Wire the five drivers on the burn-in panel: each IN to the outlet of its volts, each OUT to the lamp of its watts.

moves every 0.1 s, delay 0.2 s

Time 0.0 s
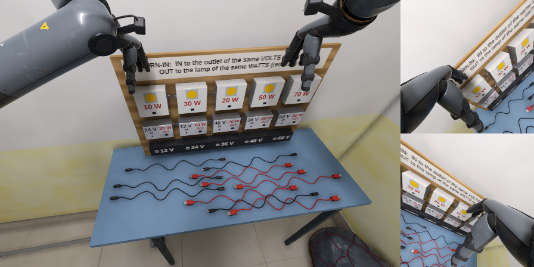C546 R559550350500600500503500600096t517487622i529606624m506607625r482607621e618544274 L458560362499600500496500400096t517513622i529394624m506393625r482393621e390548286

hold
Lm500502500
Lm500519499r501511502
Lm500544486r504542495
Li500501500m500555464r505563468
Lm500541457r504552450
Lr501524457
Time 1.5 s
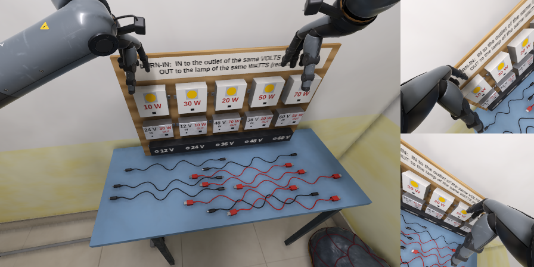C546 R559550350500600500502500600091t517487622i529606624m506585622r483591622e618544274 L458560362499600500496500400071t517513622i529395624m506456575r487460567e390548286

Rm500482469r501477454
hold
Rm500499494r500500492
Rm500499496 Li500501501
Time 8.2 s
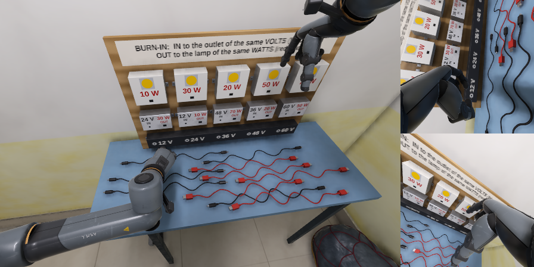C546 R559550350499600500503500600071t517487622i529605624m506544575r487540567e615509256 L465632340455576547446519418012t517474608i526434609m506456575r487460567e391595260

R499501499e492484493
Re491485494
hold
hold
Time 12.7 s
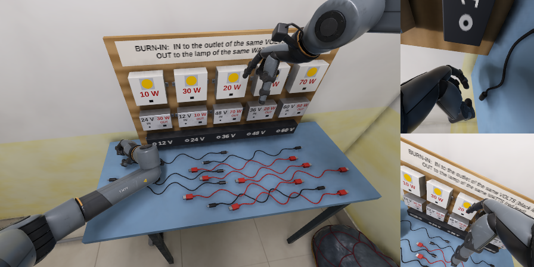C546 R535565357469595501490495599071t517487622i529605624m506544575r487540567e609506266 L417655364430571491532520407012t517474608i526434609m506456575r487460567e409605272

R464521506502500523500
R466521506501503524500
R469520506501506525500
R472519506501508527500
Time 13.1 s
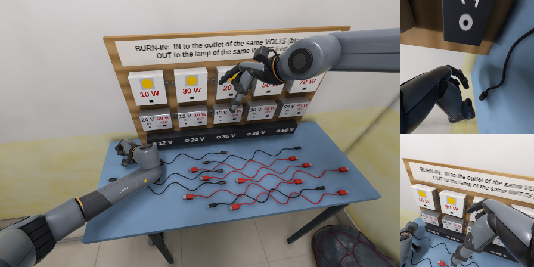C546 R518574360442581502491491599071t517487622i529605624m506544575r487540567e608515275 L417655364430571491531520407012t517474608i526434609m506456575r487460567e409605272

R478519507500511527500e501535519
R485519508498514528500e502539517
R490519508496518530500e501542516
R493517507493521534500e500545514
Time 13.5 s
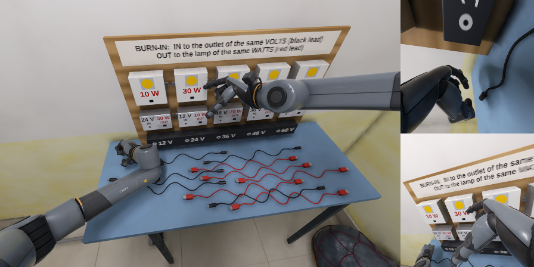C546 R506581363417554511508491599071t517487622i529605624m506544575r487540567e608528283 L417655364430571491531520407012t517474608i526434609m506456575r487460567e409605272

R495513506487524540500e496548513
R496506505482526549500
R498501504479526556500
R501498502479523558500
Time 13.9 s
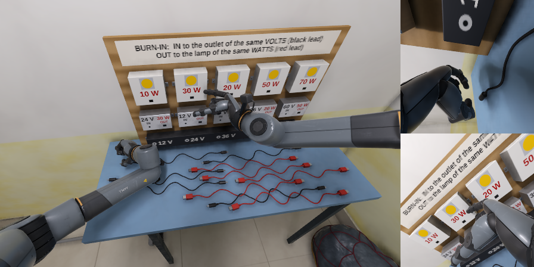C546 R502585367407508536537519591071t517487622i529605624m506544575r487540567e607547289 L416655364430570491531520407012t517474608i526434609m506456575r487460567e409605272

R505497500480520557500e489542503
R509498499482518556500e489536501
R512501499483518555500e488535499
R514505498485518554500e488535497
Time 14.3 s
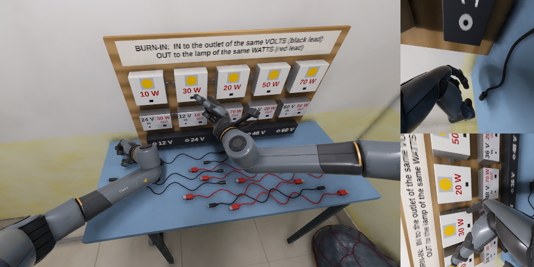C546 R505583369441457568522573565071t517487622i529605624m506544575r487540567e603566290 L416655364430571491532520407012t517474608i526434609m506456575r487460567e409605272

R515508496486519554500e487534496
R516512494487519552500e488532494
R517515493488520550500e488531492
R518518491489521549500e488530490
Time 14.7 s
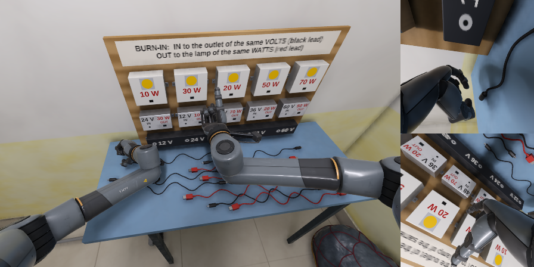C546 R513585369502452587471583547071t517487622i529605624m506544575r487540567e598580288 L417655364430571491531520407012t517474608i526434609m506456575r487460567e409605272

R518520489491521547500e488529488
R516520488492522544500e489527487
R515521488493523541500e488524488
R513521487494523538500e488522487
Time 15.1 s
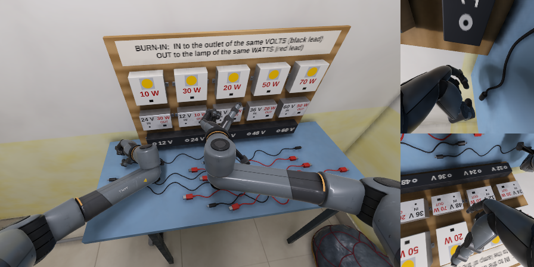C546 R523594365554487583434556551071t517487622i529605624m506544575r487540567e593592283 L417655364430571491532520407012t517474608i526434609m506456575r487460567e409605272

R512521486495523536500e489521486
R511519486496523532500e490519487
R510517486496522529500e491517488
R509516487496521526500e491515488
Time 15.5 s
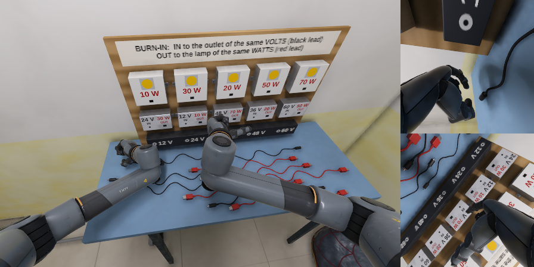C546 R529605358574531560433522571071t517487622i529605624m506544575r487540567e588602278 L416655364430570491532520407012t517474608i526434609m506456575r487460567e409605272

R508515488497519523500e492513488
R506513489498518520500e493511489
R505511490498516517500e493510491
R505509491498514513500e494508492
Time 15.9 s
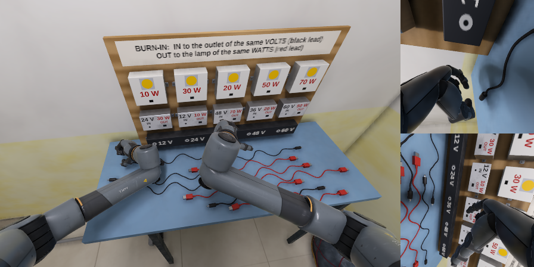C546 R533613352570562535452504588071t517487622i529605624m506544575r487540567e585607272 L416655364430570491532520407012t517474608i526434609m506456575r487460567e409605272

R504508493499512511500e495507493
R503506494499509509500e497505495
R502504496499506506500
R501502497499504503500
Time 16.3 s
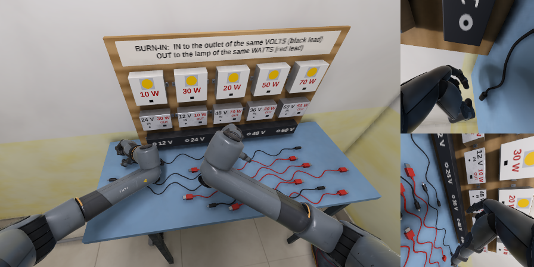C546 R534617348562576520471499596071t517487622i529605624m506544575r487540567e583610269 L417655364430571491532520407012t517474608i526434609m506456575r487460567e409605272

R501501499500502501500
hold
R500500500
hold
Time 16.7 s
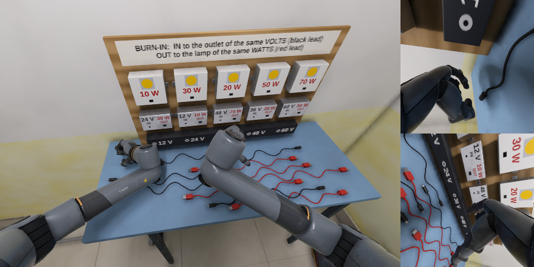C546 R535618347560579517476498597071t517487622i529605624m506544575r487540567e582611269 L417655364430571491532520407012t517474608i526434609m506456575r487460567e409605272

R500501500t500502500i500497501
R499512499t500502501i500495502
R498528498t500504501i500497501
R497541502
R497546509
